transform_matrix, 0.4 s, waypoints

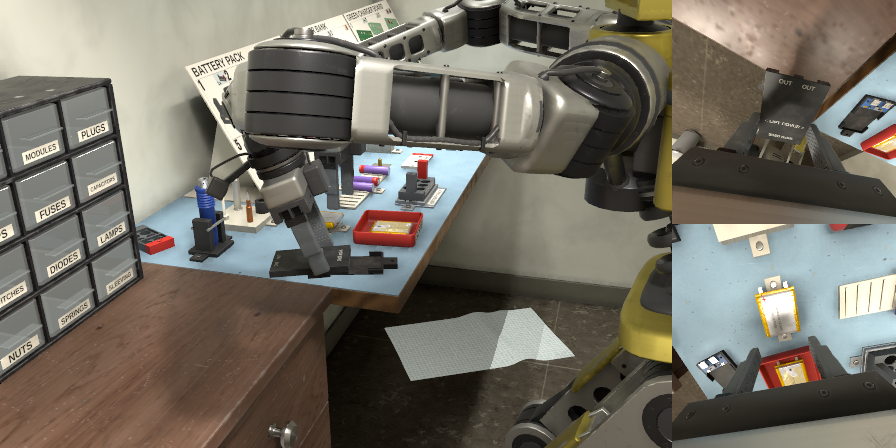R 501 -54 65, 0 0 -100, 22 -98 0, 66. L 350 240 107, -30 -16 -94, 47 -88 0, 64. Base. Camera -126 943 488, 50 -78 -37, -85 -52 -5
right matrix: 0.976 0.217 -0.001 0.501 0.217 -0.976 0.001 -0.054 -0.001 -0.002 -1.000 0.065; gripper: 0.066
left matrix: 0.830 0.471 -0.300 0.350 0.442 -0.882 -0.162 0.240 -0.341 0.002 -0.940 0.107; gripper: 0.064
base: 0.000 0.000 0.000

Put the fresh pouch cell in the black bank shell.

right matrix: 0.981 0.193 0.000 0.537 0.193 -0.981 0.005 -0.046 0.001 -0.005 -1.000 0.063
left matrix: 0.829 0.471 -0.302 0.350 0.441 -0.882 -0.164 0.240 -0.344 0.003 -0.939 0.107; gripper: 0.054
